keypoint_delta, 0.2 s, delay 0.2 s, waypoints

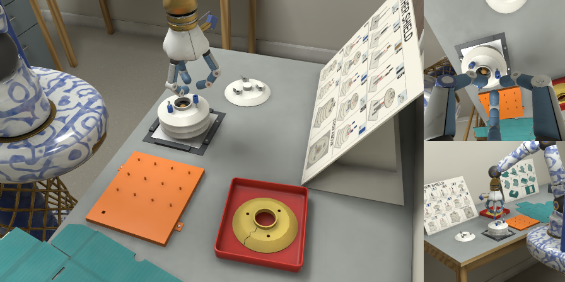R -73 493 685, 1 100 0, 42 -1 -91, 23, tips 0 -21 132, 16 9 132, -16 9 132. Base. Camera 614, -4 69 72, 100 6 0

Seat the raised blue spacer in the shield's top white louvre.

R507504497512500497486500503t500503500i497499499m503499499 B500500500
